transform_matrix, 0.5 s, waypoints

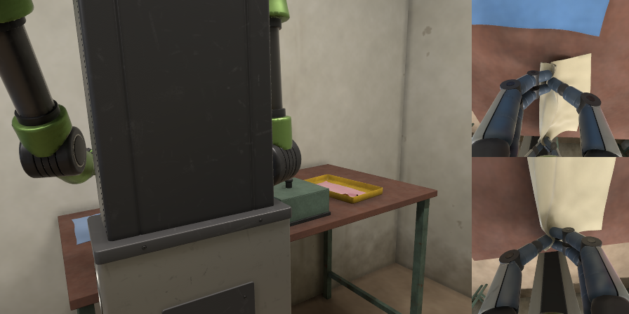R 364 -22 49, 0 -2 -100, 0 -100 2, 0, tips 0 -5 142, 12 7 144, -12 7 145. L 556 -22 49, 0 1 -100, 0 -100 -1, 0, tips 0 5 142, 12 -6 144, -12 -5 144. Base. Camera -542 132 474, 88 -42 -20, -44 -90 -4
right matrix: 1.000 0.002 -0.002 0.364 0.002 -1.000 -0.016 -0.022 -0.002 0.016 -1.000 0.049; gripper: 0.000; thumb: 0.000 -0.005 0.142; index: 0.012 0.007 0.144; middle: -0.012 0.007 0.145
left matrix: 1.000 0.003 0.003 0.556 0.003 -1.000 0.011 -0.022 0.003 -0.011 -1.000 0.049; gripper: 0.000; thumb: 0.000 0.005 0.142; index: 0.012 -0.006 0.144; middle: -0.012 -0.005 0.144
base: 0.000 0.000 0.000

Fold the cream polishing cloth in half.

right matrix: 1.000 -0.008 -0.002 0.364 -0.008 -1.000 -0.021 0.016 -0.002 0.021 -1.000 0.026; thumb: 0.000 0.013 0.132; index: 0.012 -0.007 0.138; middle: -0.012 -0.010 0.137
left matrix: 1.000 -0.003 0.008 0.556 -0.003 -1.000 0.011 0.016 0.008 -0.011 -1.000 0.025; thumb: 0.000 -0.013 0.132; index: 0.012 0.009 0.137; middle: -0.012 0.009 0.137
